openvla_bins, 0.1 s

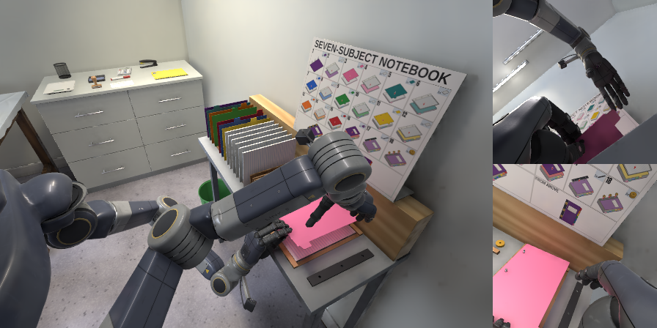R 188 113 541, -17 70 69, 90 -18 41, 96, tips 15 -12 123, 21 106 124, 4 106 125, -13 107 122, -28 104 102. L 108 181 657, 89 -42 18, 19 69 70, 0, tips 16 -43 123, 20 -54 125, 6 -52 124, -12 -50 121, -27 -50 108. Base. Camera 594, -1 -80 -60

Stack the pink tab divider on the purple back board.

128 128 128 128 128 128 255 128 128 128 128 128 128 128 128 128 128 128 128 128 128 128 128 128 128 128 128 128 0 128 128 128 128 128 128 128 128 128 128 128 128 128 128 128 128 128 128
